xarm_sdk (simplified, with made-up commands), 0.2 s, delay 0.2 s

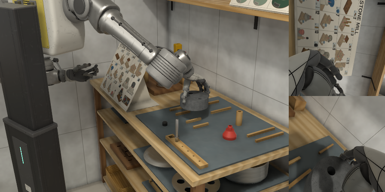R 473 -430 920, 0 0 -100, 99 -17 0, 104, tips 8 -17 129, 27 122 129, 7 123 130, -12 119 129. L 300 63 1029, 21 -85 49, -84 11 53, 29, tips 15 -28 134, 26 -73 135, 6 -74 135, -11 -44 71. Base. Camera -758 -1212 1520, 70 61 -37, 65 -76 -3
right.set_servo_cartesian([472.5, -429.5, 920.0, -179.8, -0.2, 80.5])
right.set_gripper_position(850)
right.move_thumb(8.0, -17.1, 128.8)
right.move_index(26.8, 122.1, 129.3)
right.move_middle(7.2, 122.7, 129.9)
right.move_ring(-11.6, 119.0, 128.7)
left.set_servo_cartesian([299.9, 63.3, 1029.1, 47.3, -43.5, 46.0])
left.set_gripper_position(237)
left.move_thumb(14.9, -28.4, 134.3)
left.move_index(25.7, -73.5, 135.2)
left.move_middle(6.5, -73.5, 135.5)
left.move_ring(-11.0, -43.6, 70.9)
base.move(0.0, 0.0, 0.0)

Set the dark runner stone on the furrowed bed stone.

right.set_servo_cartesian([526.7, -366.0, 961.4, -179.8, -0.2, 80.0])
right.move_thumb(8.0, 28.3, 132.2)
right.move_index(23.9, 91.0, 136.4)
right.move_middle(6.7, 106.0, 131.9)
right.move_ring(-11.7, 110.0, 130.7)
left.set_servo_cartesian([300.2, 63.3, 1028.7, 47.3, -43.5, 46.0])
left.set_gripper_position(240)
left.move_thumb(14.6, -28.6, 133.8)
left.move_index(26.1, -73.4, 134.9)
left.move_middle(6.5, -73.1, 135.0)
left.move_ring(-11.0, -43.9, 70.6)
